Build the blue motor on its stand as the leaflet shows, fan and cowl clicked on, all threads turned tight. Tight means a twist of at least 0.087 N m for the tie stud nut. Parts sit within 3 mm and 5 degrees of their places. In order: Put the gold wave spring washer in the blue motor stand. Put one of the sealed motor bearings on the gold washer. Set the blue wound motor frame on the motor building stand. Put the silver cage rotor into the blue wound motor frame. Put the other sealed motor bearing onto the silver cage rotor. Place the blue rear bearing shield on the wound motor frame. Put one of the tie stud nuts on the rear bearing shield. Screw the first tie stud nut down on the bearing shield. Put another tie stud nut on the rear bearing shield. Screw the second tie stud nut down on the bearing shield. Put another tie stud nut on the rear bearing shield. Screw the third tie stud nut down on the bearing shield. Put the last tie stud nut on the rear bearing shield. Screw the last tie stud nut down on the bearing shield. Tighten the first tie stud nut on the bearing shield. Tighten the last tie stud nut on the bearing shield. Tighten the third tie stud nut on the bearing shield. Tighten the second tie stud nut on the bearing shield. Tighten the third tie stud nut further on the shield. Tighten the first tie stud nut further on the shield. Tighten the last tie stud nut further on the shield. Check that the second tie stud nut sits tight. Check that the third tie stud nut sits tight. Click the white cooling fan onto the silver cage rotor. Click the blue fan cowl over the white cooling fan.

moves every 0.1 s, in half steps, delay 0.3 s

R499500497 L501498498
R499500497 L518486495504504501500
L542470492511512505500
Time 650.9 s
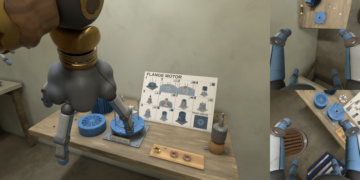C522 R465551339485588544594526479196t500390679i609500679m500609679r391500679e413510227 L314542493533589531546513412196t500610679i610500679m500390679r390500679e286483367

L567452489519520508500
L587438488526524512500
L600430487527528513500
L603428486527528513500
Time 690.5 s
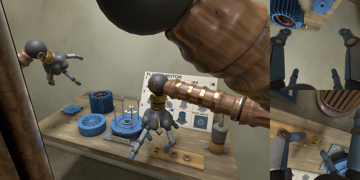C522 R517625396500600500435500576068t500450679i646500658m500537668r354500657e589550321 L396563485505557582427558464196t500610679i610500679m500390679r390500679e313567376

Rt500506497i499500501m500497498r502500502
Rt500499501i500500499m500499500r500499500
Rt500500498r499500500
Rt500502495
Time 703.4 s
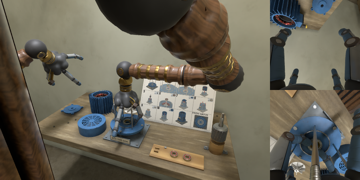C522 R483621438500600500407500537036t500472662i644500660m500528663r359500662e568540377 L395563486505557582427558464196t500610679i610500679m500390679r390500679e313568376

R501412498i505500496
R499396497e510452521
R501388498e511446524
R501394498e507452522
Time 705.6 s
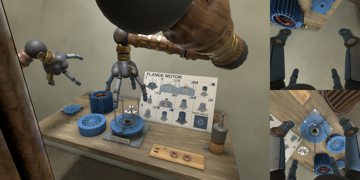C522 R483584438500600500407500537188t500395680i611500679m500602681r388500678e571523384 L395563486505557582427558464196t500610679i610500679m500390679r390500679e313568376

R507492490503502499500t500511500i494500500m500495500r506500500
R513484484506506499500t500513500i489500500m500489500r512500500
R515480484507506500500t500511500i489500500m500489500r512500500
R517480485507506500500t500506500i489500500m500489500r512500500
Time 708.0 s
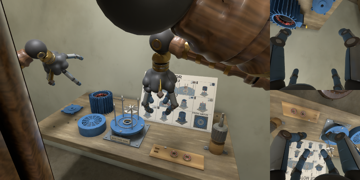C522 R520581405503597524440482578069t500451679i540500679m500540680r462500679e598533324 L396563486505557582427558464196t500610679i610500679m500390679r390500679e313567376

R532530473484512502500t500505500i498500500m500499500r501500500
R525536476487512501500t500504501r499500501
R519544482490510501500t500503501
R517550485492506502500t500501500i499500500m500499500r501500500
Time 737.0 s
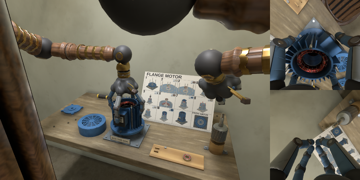C522 R585567407554558562416527548013t500484679i517500679m500516679r483500679e607496283 L482602435500600502463502407182t500598678i574497680m500396679r427497680e381526458

Lt500498501i490499503r510499503
L498498499i485499505r512499504
hold
Lm500502501r503500501
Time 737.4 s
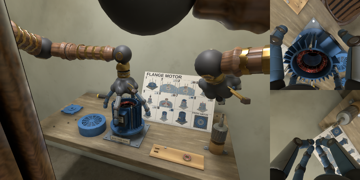C522 R585567406554558562416527548013t500484679i517500679m500516679r483500679e607496283 L482602434500600502463502407196t500607678i620501674m500390678r383501675e381526458

Lm500503501
Lm500504500
Lm500504500
L498502499
L496508499
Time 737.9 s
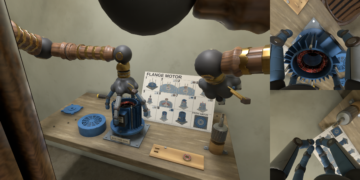C522 R585567407554557562416527548013t500484679i517500679m500516679r483500679e607496283 L482602434500600502463502407194t500605679i606500679m500392679r395500679e381526458

L496510499
L496506499
hold
Lm501501500
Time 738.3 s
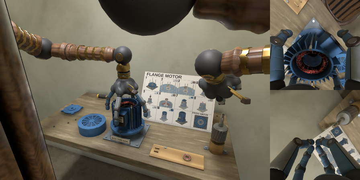C522 R585567407554558562416527548013t500484679i517500679m500516679r483500679e607496283 L482604434500600502463502407190t500605679i605500679m500395679r395500679e381527458

hold
R498498496495500504500t500496500i504500500m500504500r496500500 L498488499
R500502493480500516500t500490500i510500500m500510500r490500500 L498460499
R502506489468500527500t500489500i511500500m500511500r489500500 L496436499e501468513
R501506488462500532500t500493500 L492432502501502498500e498462513
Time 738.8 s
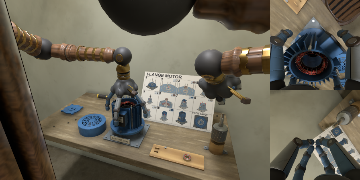C522 R585567407554558562416527548013t500484679i517500679m500516679r483500679e607496283 L482604435500600502463502407190t500605679i605500679m500395679r395500679e381527458

R501504488461500534500 L488434504503504499500e497464512
R502504489462500535500 L487434506504502501500e497462512
R503506488462500535500e499448531 L471446515509506501500
R505506489461500534500e505504529 L445466528516514501500
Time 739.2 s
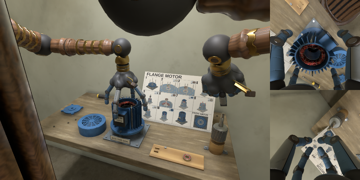C522 R586570404543577548412522543034t500473679i526500679m500526679r474500678e608481287 L482593435501600502463502407190t500605679i605500679m500396679r395500679e380522460

R505508489460500536500e509550530 L427480538522518500500
R502514489462500535500e511576531 L414482544526520500500
R498524492470498528500e508574534 L394480555533524505500
R497530493479498517500 L380478565538528508500
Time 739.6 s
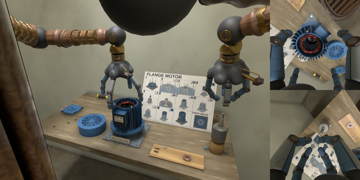C522 R587572401521595523408511539036t500473679i528500679m500528679r472500679e608471293 L475582439501600510457509410190t500605679i605500679m500396679r395500679e374513462

R496518495 L375478566539530509500e385428472
L375476566538528511500e384424462
L375478566539526514500e385426453
Re502504508 L377480567541524515500e392428443
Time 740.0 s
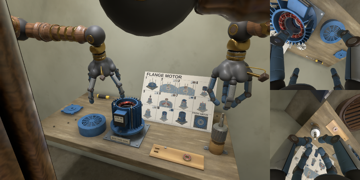C522 R586577399500600501407500537036t500473679i528500679m500528679r472500679e610484298 L454578452503595532441528424190t500605679i605500679m501396679r395500679e352502459

L377478567539524517500e398430433
L379478566538522518500e406434428
L384480563538520518500e420444428
L400484554534516518500e435458438
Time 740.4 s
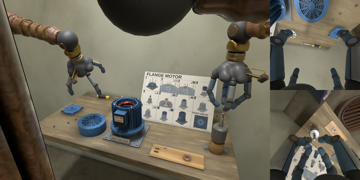C522 R586578398500600500407500537036t500473679i528500679m500528679r472500679e610484299 L427573467504581558424541449190t500605679i605500679m501396679r395500679e326486449

L423488540526512512500e454472450
L451492527516506508500e472488470
L475494512508502506500e489498488
Le500504500
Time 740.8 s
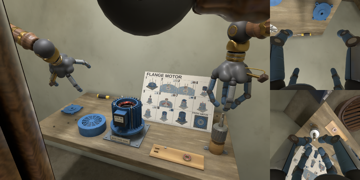C522 R586578398500600500407500537036t500473679i528500679m500528679r472500679e610484299 L402568482505563577412540473190t500605679i605500679m501396679r395500679e308473433

hold
hold
R501520498
R503544499 L499500497
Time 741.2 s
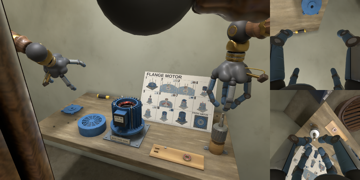C522 R586578398500600500407500537036t500473679i528500679m500528679r472500679e610484299 L396567486506557582410538480190t500605679i605500679m501396679r395500679e304471428

R501556498
R501556498500502500500
R499552497
R499542497500500500500
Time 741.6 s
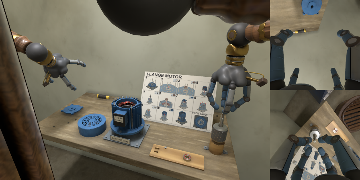C522 R586583399500600500407500537036t500473679i528500679m500528679r472500679e610488300 L396567486505557582410538479190t500605679i605500679m501396679r395500679e304471428

R498524499e499512512
hold
hold
hold
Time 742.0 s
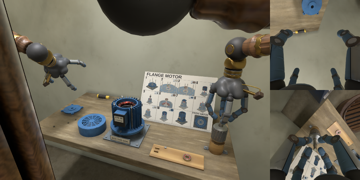C522 R587594398499600500407500537036t500473679i528500679m500528679r472500679e610495301 L396567486505557582410538479190t500605679i605500679m501396679r395500679e304471428

R499498497t500503500i497500500m500497500r502500500
Rt500505500i494500500m500495500r504500500
Rt500505500m500495500r504500500
Rt500505500i494500500m500494500r505500500
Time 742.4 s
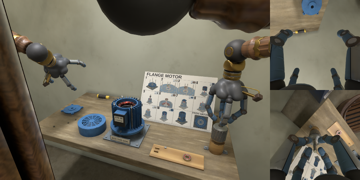C522 R587595399500600500407500537036t500473679i528500679m500528679r472500679e610495301 L396567486505557582410538479190t500605679i605500679m501396679r395500679e304471428

Rt500505500i494500500m500494500r505500500
Rt500505500i494500500m500494500r505500500
Rt500505500i494500499m500494499r505500500
Rt500505500i494500499m500494499r505500500
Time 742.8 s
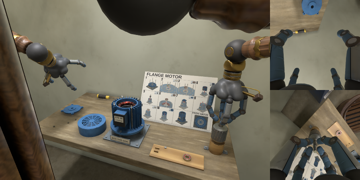C522 R587595398500600500407500537023t500479679i522500679m500522679r477500679e610495301 L396567486505557582410538479190t500605679i605500679m501396679r395500679e304471428

Rt500505500i494500500m500494500r505500500
Rt500501500i499500500m500499500r505500500
Rt500500499m500500499r506500500
Rt500507496i490500495m500490495r507500496
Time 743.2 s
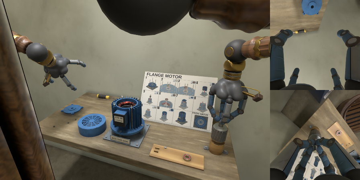C522 R587595398500600500407500537012t500485679i516500680m500516679r482500679e610495301 L396567486505557582410538479190t500605679i605500679m501396679r395500679e304471428

Rt500516492i477500487m500477487r519500488
Rt500520488i470500481m500471482r525500482
Rt500519489
Ri473500482
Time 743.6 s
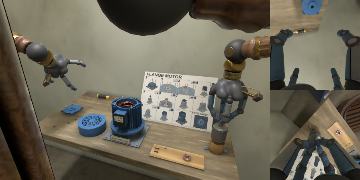C522 R587595398500600500407500537011t500486679i515500680m500515680r485500679e610495301 L396567486505557582410538479190t500605679i605500679m501396679r395500679e304471428

R498494499
R498476499
R498454499t500519488i471501481m500471481r526501482
R498436499t500522486i468501477m500467477r529501479
R496432499t500524484i465500474m501464474r532501476
R486424503t500525484i463500473m501463473r533501475e502460508
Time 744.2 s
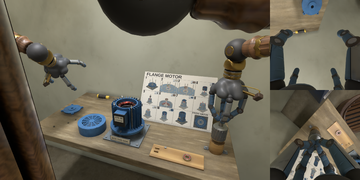C522 R587594398499600500407500537009t500487679i514500679m500515679r486500679e610495301 L396567486505557582410538479190t500605679i605500679m501396679r395500679e304471428

R472426510e502464518
R437438523e502466540
R407448535e501474568
R393448539e498476583
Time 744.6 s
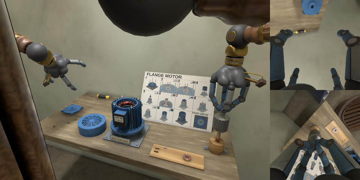C522 R585580399500600500407500537008t500487679i514500679m500515679r486500679e610488300 L396567485505557582410538479190t500605679i605500679m501396679r395500679e304471428

R387446540e496480586
R387444540e491480593
R386448538e485484598
R388446539e480484602
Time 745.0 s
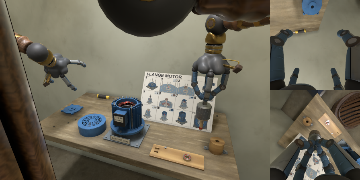C522 R566570407500600500407500537008t500487679i514500679m500515680r486500679e610482312 L396567486505557582410538479190t500605679i605500679m501396679r395500679e304471428

R391446538e475482603
R390446540e465474607
R390448540e457476608
R390446540e455478604
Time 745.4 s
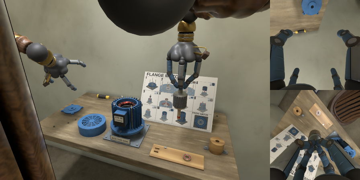C522 R542560416500600500407500538008t500487679i514500679m500515680r486500679e607478332 L396567486505557582410538479190t500605679i605500679m501396679r395500679e304471428

R391444538e446472603
R391448538e441476600
R389448537e433476597
R391446538e427472593
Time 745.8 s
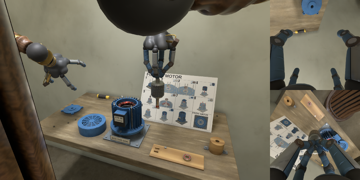C522 R517551425500600499407500538008t500487679i514500679m500515680r486500679e598473355 L396567486505557582410538479190t500605679i605500679m501396679r395500679e304471428

R396454537502502501500e424478586
R420490526e444498563
R451532516e465522542
R481560504e485538523
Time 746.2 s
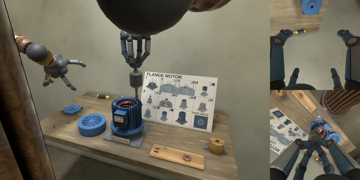C522 R493541434500600499407501538008t500487679i514500679m500515680r486500679e584467377 L396567486505557582410538479190t500605679i605500679m501396679r395500679e304471428

R499570497e498542511
R506566494e501542506
R503550495i464501473m502462472r534501474e498536506
R501522496t500525483i464500473m500463473r533500475e498516503
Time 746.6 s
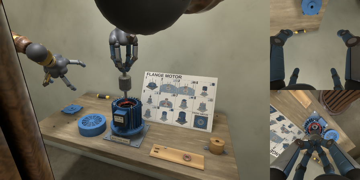C522 R483551438500600499408500538008t500487679i514500679m500515679r486500679e574470388 L395567486505557582410538479190t500605679i605500679m501396679r395500679e304471428

Re500502500
R501490496
hold
hold
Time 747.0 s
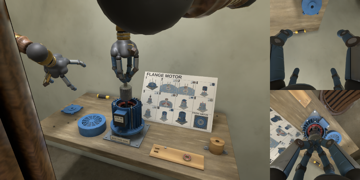C522 R484561438500600500408500538008t500487679i514500679m500515680r486500679e575477389 L396567486505557582410538479190t500605679i605500679m501396679r395500679e304471428

hold
R504504493
R504518491
R504524491e499518502
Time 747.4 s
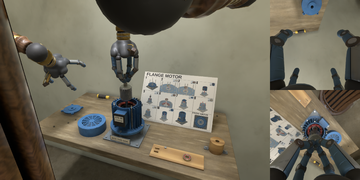C522 R484561438500600500408500538008t500487679i514500679m500515680r486500679e575477389 L396567486505557582410538479190t500605679i605500679m501396679r395500679e304471428

R502524494e498516503
R501524496e494518506
R501524498e497518505 Le503502502
R501522498e499518502
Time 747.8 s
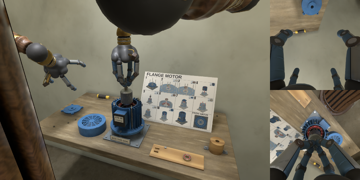C522 R484567437500600500408500538008t500487679i514500679m500515680r486500679e575480388 L396567486505557582410538479190t500605679i605500679m501396679r395500679e304471428

R501516496e499512502
R501506496e495506504
Re499504502
Re500496500
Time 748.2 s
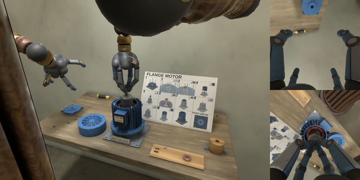C522 R484574437500600500408500538008t500487679i514500679m500515680r486500679e575484389 L395567486505557582410538479190t500605679i605500679m501396679r395500679e304471428

hold
hold
hold
hold
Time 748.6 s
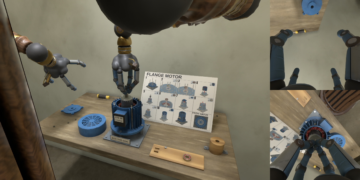C522 R484576437500600500408500538008t500487679i514500679m500515680r486500679e575485389 L396567486505557582410538479190t500605679i605500679m501396679r395500679e304471428

R503490495
hold
hold
hold
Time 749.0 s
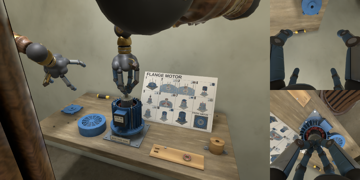C522 R484576437500600500408500538008t500487679i514500679m500515680r486500679e575485389 L396567486505557582410538479190t500605679i605500679m501396679r395500679e304471428

R499490497
R497492498
R497494498
R499496497
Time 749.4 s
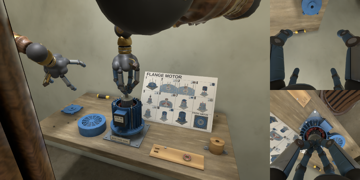C522 R484576437500600500408500538008t500487679i514500679m500515680r486500679e575485389 L396567486505557582410538479190t500605679i605500679m501396679r395500679e304471428

R501498496
R502498497m501463473r533501475
R501498498
R501498498
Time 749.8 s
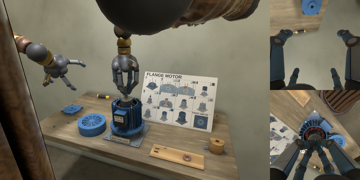C522 R484577437500600500408500538008t500487679i514500679m500515680r486500679e575486389 L395567486505557582410538479190t500605679i605500679m501396679r395500679e304471428

hold
hold
hold
R501502496
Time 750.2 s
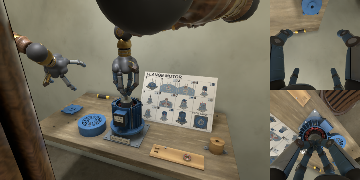C522 R484579437500600500408500538008t500487679i514500679m500515680r486500679e575487389 L396567486505557582410538479190t500605679i605500679m501396679r395500679e304471428

R501514496
R501518496e495510504
R502522497e495510504
R502524497e496520502
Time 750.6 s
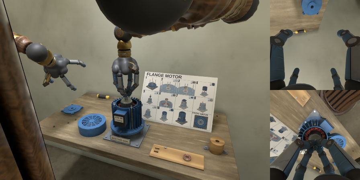C522 R484580437500600500408500538008t500487679i514500679m500515679r486500679e575488389 L395567486505557582410538479190t500605679i605500679m501396679r395500679e304471428

R501522496e496520502
R501516496e496516502
R501518496e495508504
R501516496
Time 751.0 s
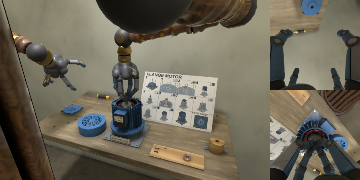C522 R484586437500600500408500538008t500487679i514500679m500515679r486500679e574491390 L395567486505557582410538479190t500605679i605500679m501396679r395500679e304471428

R502510497
R502506497
hold
hold
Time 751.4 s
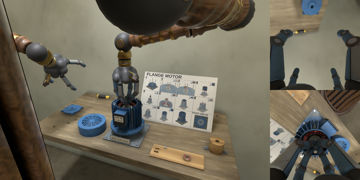C522 R484590437500600500408500538008t500488679i514500679m500515679r486500678e573493390 L395567486505557582410538479190t500605679i605500679m501396679r395500679e304471428

R501496498
hold
hold
hold
R501494496
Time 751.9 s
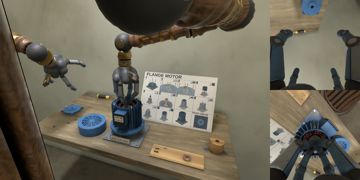C522 R484590437500600500408500538008t500487679i514500679m500515680r486500678e573494390 L396567486505557582410538479190t500605679i605500679m501396679r395500679e304471428

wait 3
Rt500523484i465500474m502464474r532501476
R501498498t500512493i482500489m501481489r516501490
Rt500499500i499500500m500499500r501500500
Ri501500500m500501500r499500500
Rt500499500i501500500m500502500r499500500
Rt500499499i501500499m500502499r499500499
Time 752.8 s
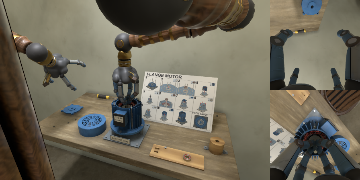C522 R483590437500600500408500538009t500487679i514500680m500515680r486500679e573494390 L395567486505557582410538479190t500605679i605500679m501396679r395500679e304471428

Rt500497499i503500499m500503499r497500499
Rt500493499i507500499m500506499r493500499
Rt500494500m500504500r494500500
Ri504500500m500502500r497500501
Ri501500500
